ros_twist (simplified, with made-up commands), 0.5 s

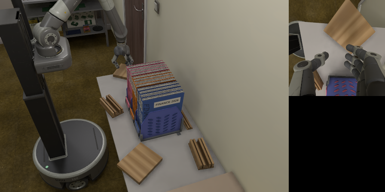R 514 134 141, 1 2 -100, 100 2 1, 51, tips 0 -38 176, 30 36 179, 0 37 178, -30 37 178. Base. Camera 203 -1338 1181, 23 70 -67, 95 -30 1

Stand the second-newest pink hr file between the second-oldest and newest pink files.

twist: {linear: {x: 0.049, y: 0.062, z: -0.031}, angular: {x: -0.01, y: 0.00, z: 0.72}}
gripper: {position: 0.052}
thumb: {thumb_x: 0.000, thumb_y: 0.000, thumb_z: 0.000}
index: {index_x: 0.000, index_y: 0.000, index_z: 0.000}
middle: {middle_x: 0.000, middle_y: 0.000, middle_z: 0.000}
ring: {ring_x: 0.000, ring_y: 0.000, ring_z: 0.000}
cmd_vel: {linear: {x: 0.000, y: 0.000}, angular: {z: 0.000}}
